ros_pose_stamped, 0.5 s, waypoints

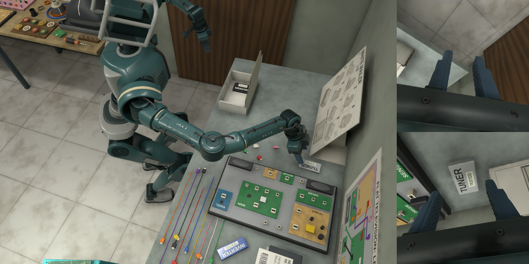R 642 -420 800, 34 -21 -92, 52 85 0, 62. L 371 248 857, 21 0 -98, 2 100 1, 30. Base. Camera 206 -993 1876, 3 58 -81, 99 -15 -7
right_pose: {position: {x: 0.6415, y: -0.4201, z: 0.7999}, orientation: {x: 0.266, y: 0.942, z: -0.057, w: 0.195}}
right_gripper: {position: 0.0619}
left_pose: {position: {x: 0.3707, y: 0.2478, z: 0.8567}, orientation: {x: 0.012, y: 0.994, z: 0.002, w: 0.106}}
left_gripper: {position: 0.0298}
base: {forward: 0.0000, left: 0.0000, turn_left: 0.000}

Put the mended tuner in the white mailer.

right_pose: {position: {x: 0.6438, y: -0.4206, z: 0.7678}, orientation: {x: 0.262, y: 0.943, z: -0.058, w: 0.198}}
left_pose: {position: {x: 0.3707, y: 0.2478, z: 0.8568}, orientation: {x: 0.012, y: 0.994, z: 0.002, w: 0.106}}
base: {forward: 0.0001, left: 0.0000, turn_left: 0.000}
